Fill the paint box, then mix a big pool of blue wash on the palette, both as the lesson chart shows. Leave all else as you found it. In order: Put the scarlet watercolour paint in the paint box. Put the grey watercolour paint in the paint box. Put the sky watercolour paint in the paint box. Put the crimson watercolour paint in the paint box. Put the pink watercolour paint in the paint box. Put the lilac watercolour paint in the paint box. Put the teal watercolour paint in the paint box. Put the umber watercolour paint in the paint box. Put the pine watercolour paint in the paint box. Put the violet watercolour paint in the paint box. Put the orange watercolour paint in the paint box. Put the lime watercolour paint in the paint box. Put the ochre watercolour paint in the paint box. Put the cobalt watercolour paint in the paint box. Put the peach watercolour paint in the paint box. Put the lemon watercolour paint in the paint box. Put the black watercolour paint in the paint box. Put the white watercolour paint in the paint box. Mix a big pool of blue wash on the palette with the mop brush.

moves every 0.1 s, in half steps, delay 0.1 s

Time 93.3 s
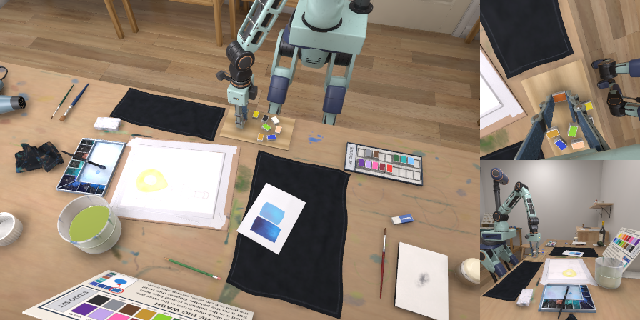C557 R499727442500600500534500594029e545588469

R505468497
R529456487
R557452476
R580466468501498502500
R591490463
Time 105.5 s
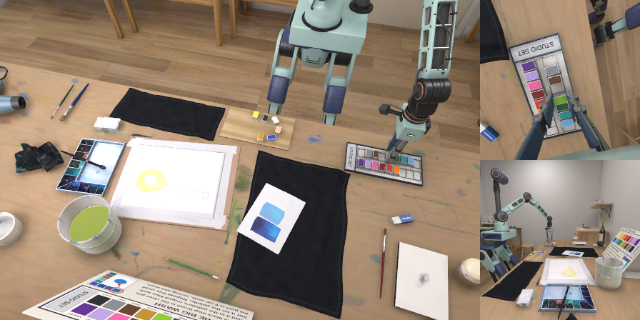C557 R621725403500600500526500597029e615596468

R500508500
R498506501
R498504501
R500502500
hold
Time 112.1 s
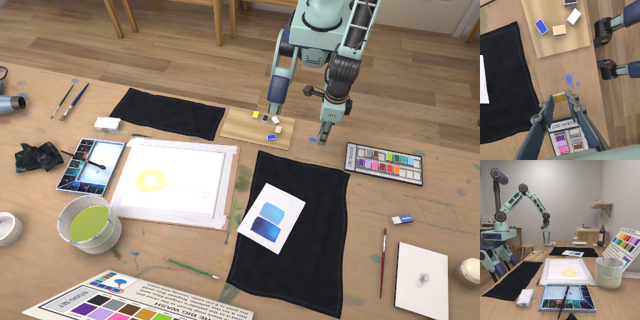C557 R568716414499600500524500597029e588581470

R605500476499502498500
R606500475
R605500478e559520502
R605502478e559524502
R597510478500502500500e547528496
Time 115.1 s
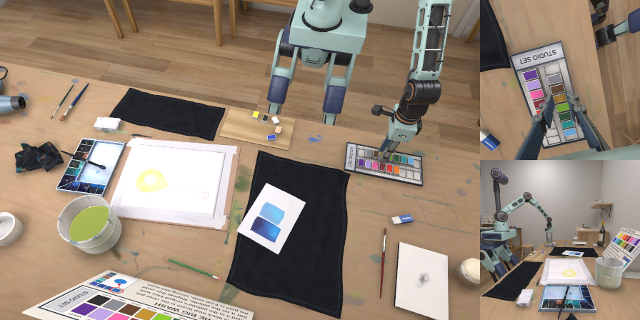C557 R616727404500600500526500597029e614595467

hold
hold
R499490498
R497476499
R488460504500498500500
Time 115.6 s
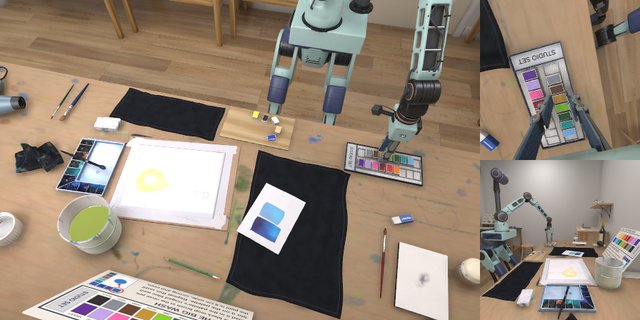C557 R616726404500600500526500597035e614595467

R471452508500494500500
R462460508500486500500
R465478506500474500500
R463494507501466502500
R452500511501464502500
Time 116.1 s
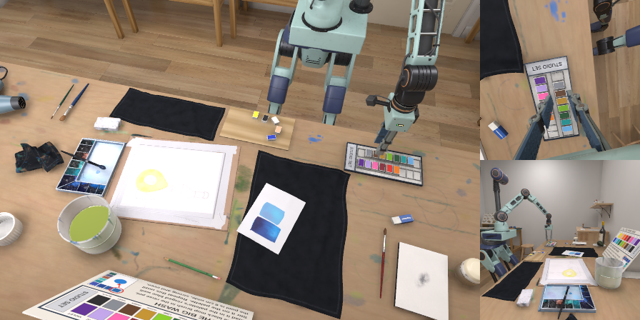C557 R609716406500600499515501599035e608587471

R442500514502464499500
R439500513502464499500
R441500512500464500503
R442500514500464500500
R440498515500464500500
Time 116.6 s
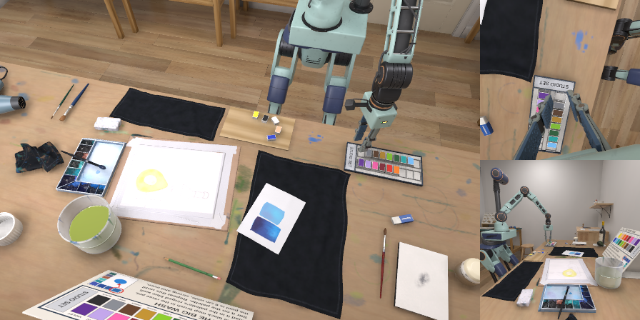C557 R594716409500600500479500598038e597584471

R438500515500464500500
R440500515500466500500
R439500513500464500500
R441500512500464500500
R440500515500464500500
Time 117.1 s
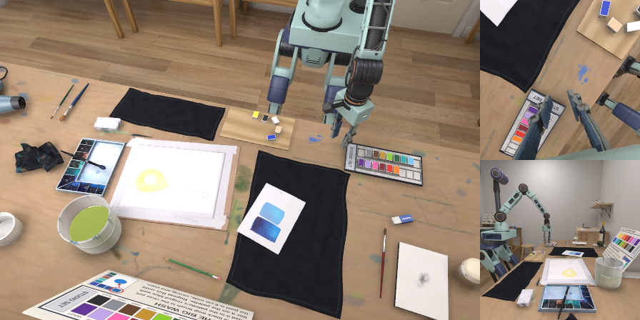C557 R577716413500600499447501585038e585580471

R440500515500464500500
R439500513501464502500
R441500512501464502500
R440500515500464500500
R440500515500464500500
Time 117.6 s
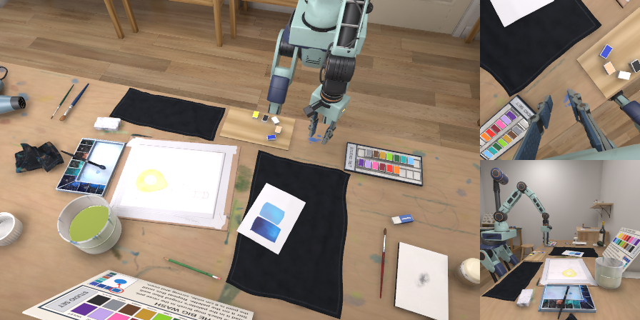C557 R561716416500600500421500562038e574579472

R439500513500464500500
R442500514500464500500
R437500514500464500500
R440500515500464500500
R440500515500464500500
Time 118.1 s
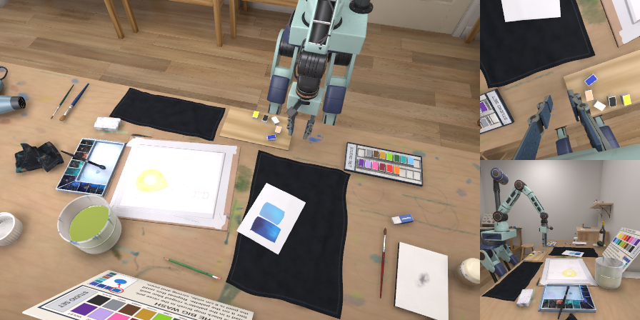C557 R544716420500600500405500531038e561579473

R444500513501466502500
R454500510500466500500
R458504510500468500500
R462508508500474500500
R468514507500482500500
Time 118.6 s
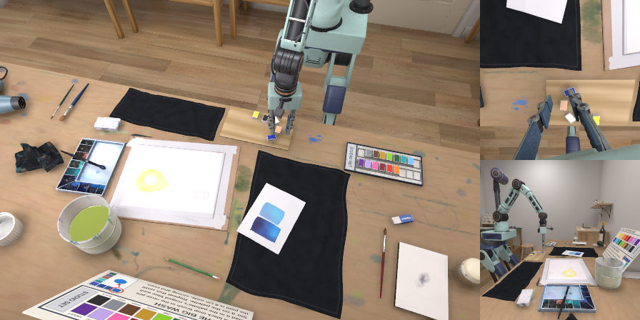C557 R530717424500600500400500498038e551580476

R478522505
R486522503
R494512501
hold
hold
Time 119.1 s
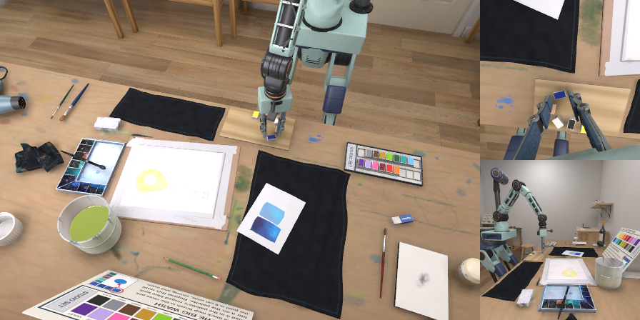C557 R524721425501600500400501490038e546583474

R502510499
R502520499
R500524500
R500520500
R500516500
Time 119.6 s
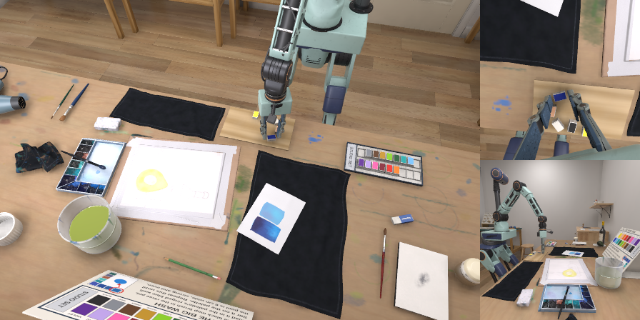C557 R524725425500600500400501490038e546584472

R500512500
R500506500
hold
R500500500498500501481
hold
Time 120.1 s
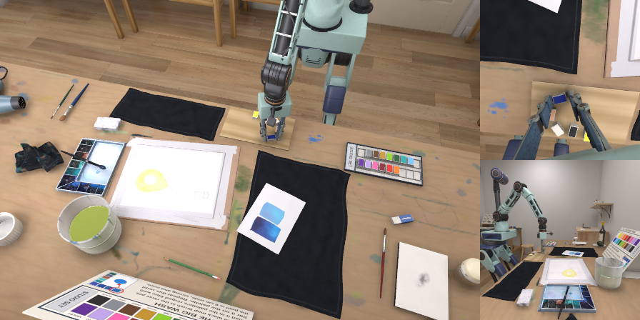C557 R524727425500600500400500490038e545586471

hold
hold
R500496500
R502482499
R505466497500498500500
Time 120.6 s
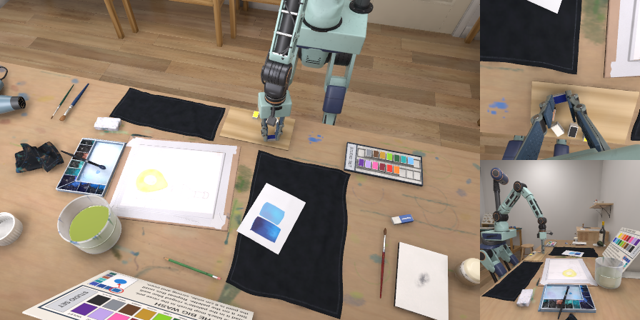C557 R524727425500600499400500490029e545585471

R524456495503494501500
R548454489503488501500
R572470484500480500500
R590488479500472500500
R600500476500468500500
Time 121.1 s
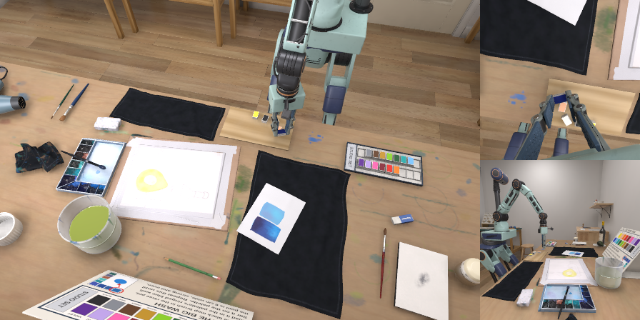C557 R534717422500600500402500481029e552579476

R605502474500468500500
R608500475499470498500
R608500475501470497500
R604500475501470497500
R605500474500468500500
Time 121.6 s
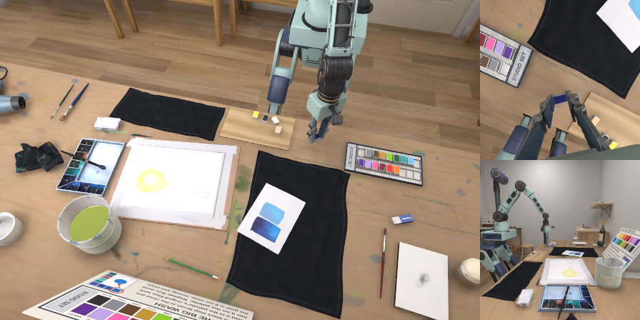C557 R563717415500600500412500453029e564580472

R607500473500468500500
R608500475499470498500
R605500474499470498500
R606500475497468499500
R608500475497468499500
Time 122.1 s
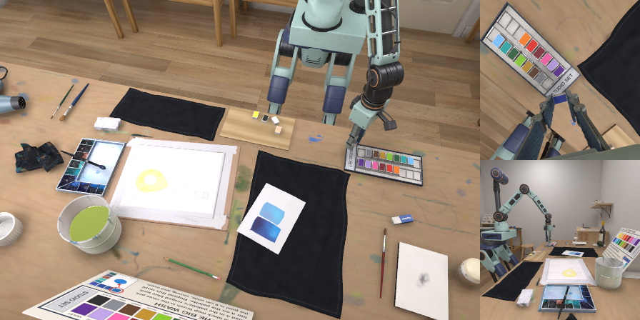C557 R593717408500600500430500429029e575583466

R608500475499470498500
R604500475500470500500
R604500475500470500500
R604500475499470498500
R600502476499470498500
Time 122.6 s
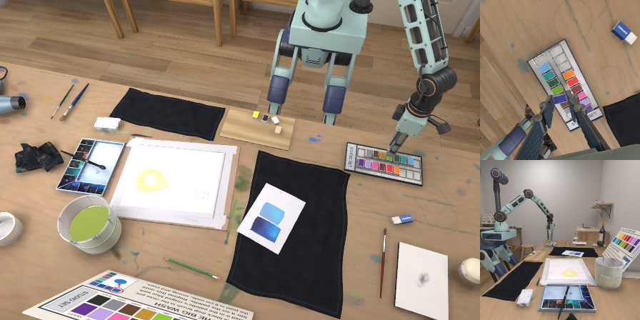C557 R622717401499600500454500411029e588592460

R581508479497474499500
R563516484497480499500
R540526491499488498500
R520530495
R508520498
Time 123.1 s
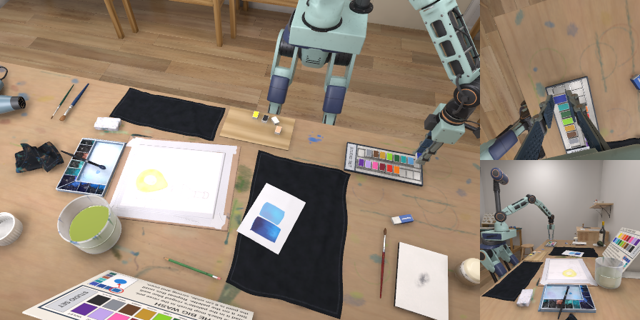C557 R643720397499600500474500403029e598602455

R502506499
hold
hold
R500506500
R501510502
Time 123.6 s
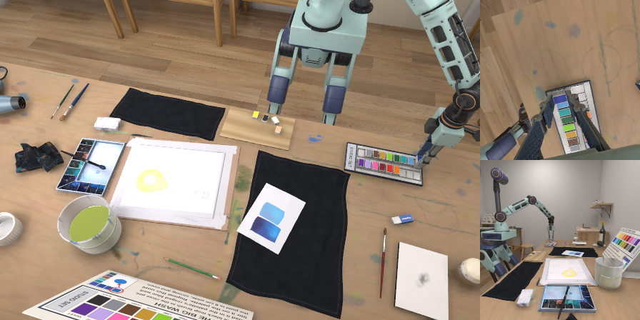C557 R644723396500600500474500403029e599604454

R501514502
R500516500
R500516500
R500512500
R500506500
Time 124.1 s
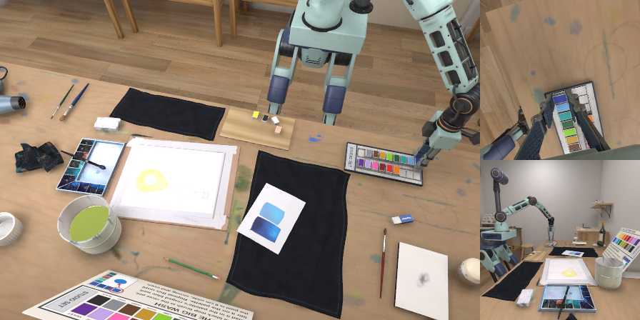C557 R644727397500600500474500403029e600606453

R500504500
hold
hold
R500502500500500500510
R500502500498500501506
hold
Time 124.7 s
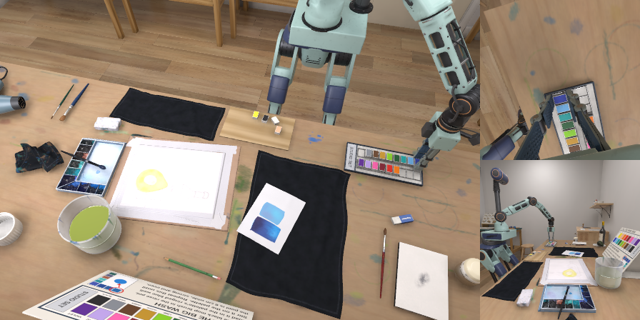C557 R644728397500600500474500403035e600606453

R500500500500500500500
R500490500
R500476500
R490460503500502500500
R473450509500506500500
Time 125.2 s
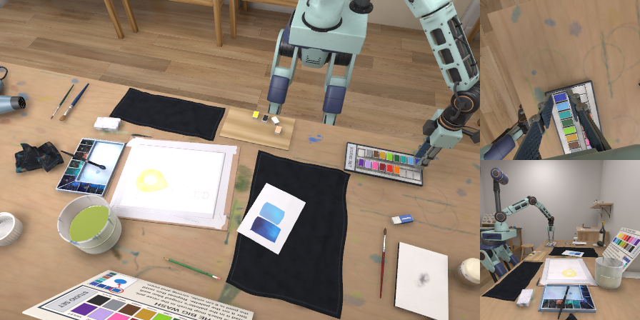C557 R644724397500600499474499403035e600605454

R468456512500514500500
R473476509500526500500
R475494508503534501500
R467500510503538501500
R461500511500536500500
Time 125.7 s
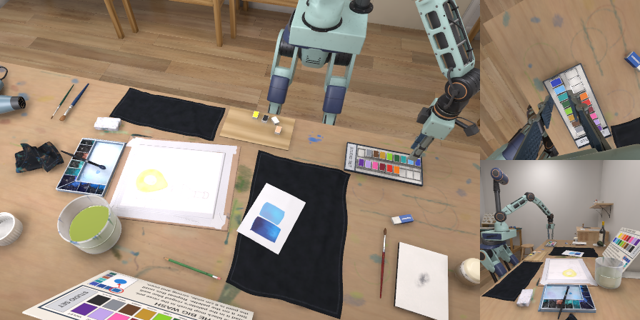C557 R636717399500600500453500412035e596596458

R460500514500536500500
R457500513500536500503
R456500515500536500500
R456500515501536502500
R456500515503536501500
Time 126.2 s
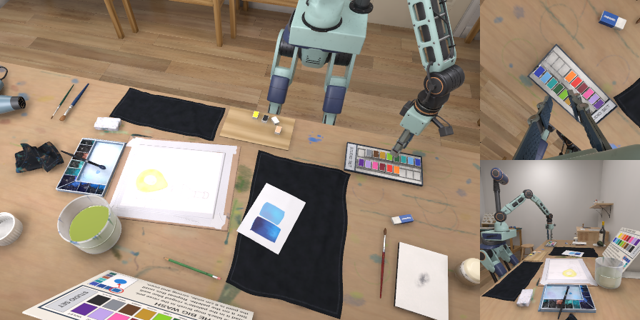C557 R624717403500600499426499433038e592590462

R457500513502536499500
R455500514500536500500
R456500515500536500500
R456500515501536502500
R455500514501536502500
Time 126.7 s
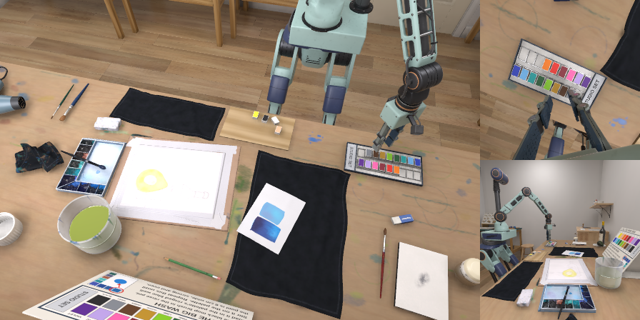C557 R612717407500600500407500463038e589586466

R458500514500536500500
R458500514500536500500
R455500514500536500500
R456500515502536499500
R455500514503536501500
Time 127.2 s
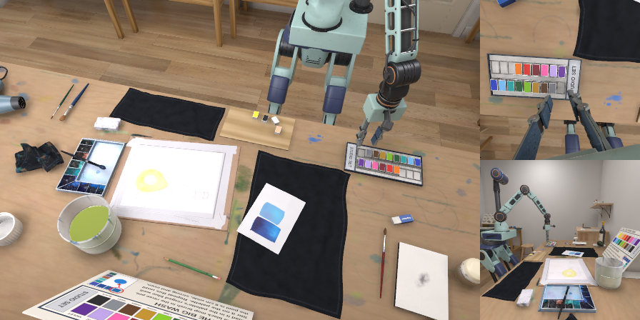C557 R600717411500600499400500497038e586582469

R459500512501536502500
R458500514500536500500
R456500515500536500500
R455500514500536500500
R457500513500536500500
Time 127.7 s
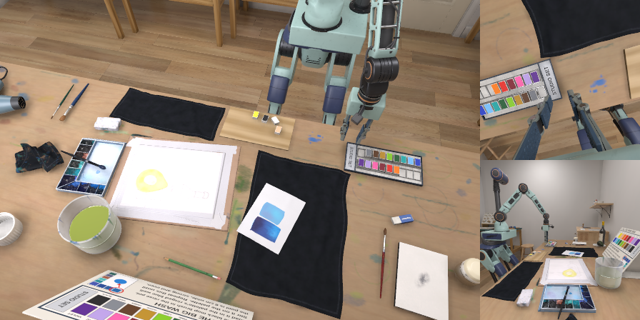C557 R587717415500600500405500532038e583580471

R456500515501536502500
R456500515501536502500
R458500514500536500500
R455500514500536500500
R455500514500536500500
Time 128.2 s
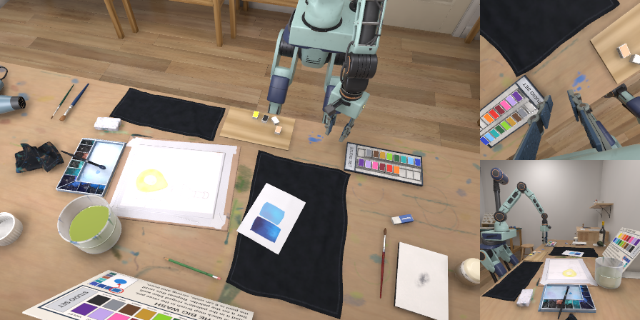C557 R575717419500600500422500563038e580578473

R456500515500536500500
R458500514500536500500
R458500514503536501500
R456500515503536501500
R455500514500536500500
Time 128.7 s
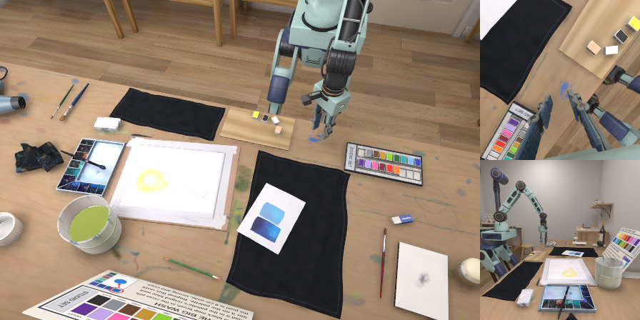C557 R563717423500600500449500586038e577577474

R457500513500536500500
R457500513501536502500
R456500515501534502500
R456500515500534500500
R456500515500536500500
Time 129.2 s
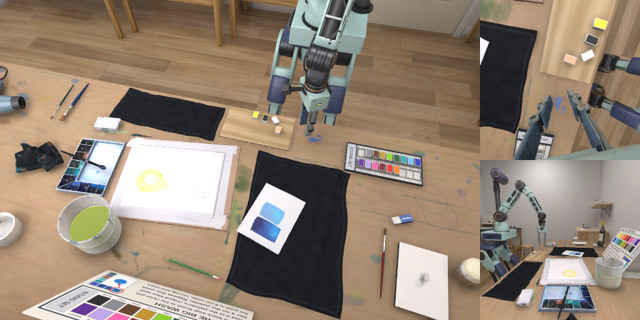C557 R551716426500600500481500598038e574577474

R458502514500536500500
R457500513500536500500
R459500512500536500500
R465502511501538502500
R471504510501534502500
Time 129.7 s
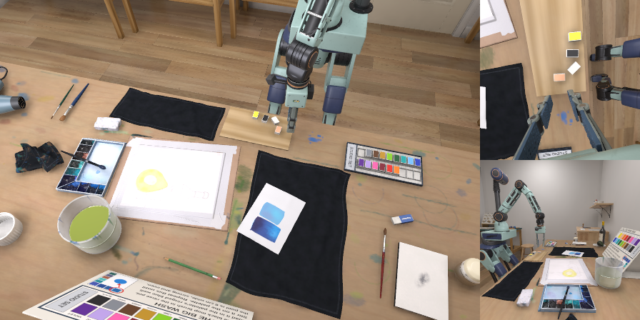C557 R539717430501600500516500599038e571577474

R471506510500530500500
R473512509500520500500
R479522506
R487522505500502500500
hold
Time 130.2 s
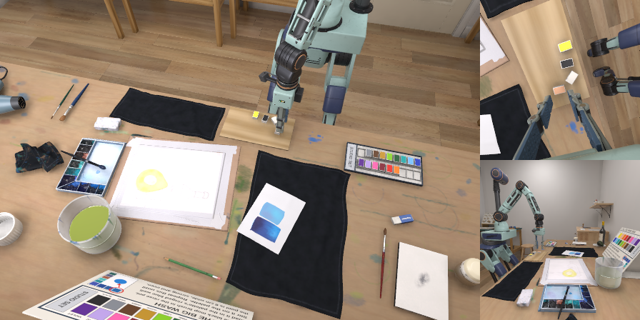C557 R533720432500600500534500594038e568579471

R498502501
hold
hold
R500508500
R499518498
R497522499
